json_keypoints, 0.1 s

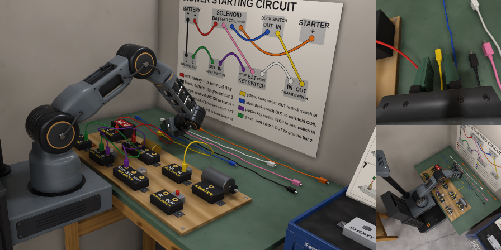R 584 161 897, 2 87 -49, 100 -3 0, 22. Base. Camera -314 -972 1448, 62 70 -35, 76 -65 4
{"arm": {"points": [581.5, 56.2, 955.9, 563.3, 161.3, 897.2, 605.2, 160.3, 897.3]}, "base": [0.0, 0.0, 0.000]}

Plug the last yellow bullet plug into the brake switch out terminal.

{"arm": {"points": [581.2, 80.6, 945.1, 562.8, 185.7, 886.2, 604.7, 184.9, 886.6]}}
